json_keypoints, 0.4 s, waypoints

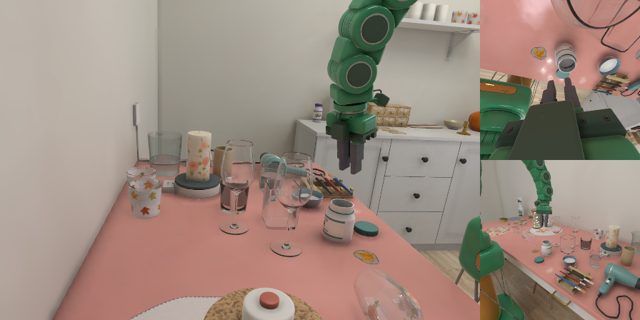R 428 -165 202, -22 -13 -97, 50 -87 1, 20. Camera 786 524 413, -15 -95 -28, -99 13 7
{"arm": {"points": [453.9, -149.4, 317.7, 417.9, -147.8, 201.5, 437.8, -182.5, 201.7]}}

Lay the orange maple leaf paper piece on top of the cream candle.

{"arm": {"points": [440.3, -74.9, 257.4, 402.6, -80.1, 141.9, 428.2, -110.8, 141.8]}}
